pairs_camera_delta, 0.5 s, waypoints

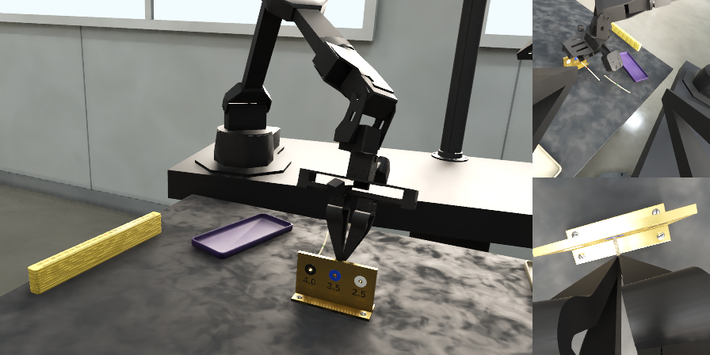R 98 102 619, -19 98 2, -91 -19 37, 0. L 395 -172 693, -93 35 -5, -17 -33 93, 66. Camera 1130, 4 -95 -29

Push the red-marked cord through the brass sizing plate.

R: position x=-4 y=+3 z=-8 grip=-1 | L: position x=+0 y=+0 z=+0 rotation rx=-0.1 ry=+0.0 rz=-0.1
